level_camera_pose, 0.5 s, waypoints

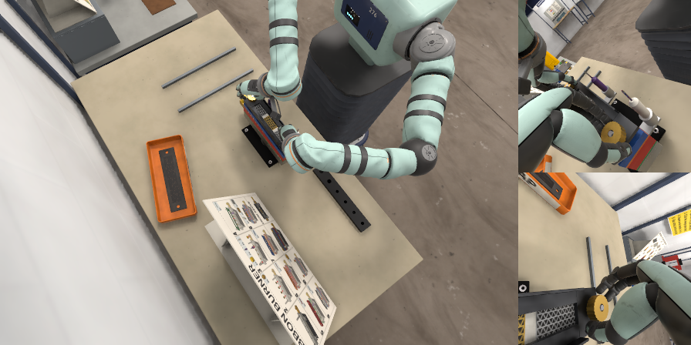R -3 788 506, 9 96 28, -95 0 30, 33, tips 9 17 103, 21 62 104, 5 63 105. L 106 787 349, 7 100 3, 35 0 -94, 32, tips 19 -16 105, 15 -62 105, 3 -60 105. Base. Camera 940, 2 95 32, 100 -2 0
R499697377509596528405500530033t500500500i500500500m500500500 L527697337507600503535500406032t500500500i500500500m500500500 B500500500

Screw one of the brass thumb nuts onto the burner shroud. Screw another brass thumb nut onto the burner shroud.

R499695377509596528404500529038t503497501i497502501m499501500 L527695337507600503536500407037t494502500i502498500m501496500
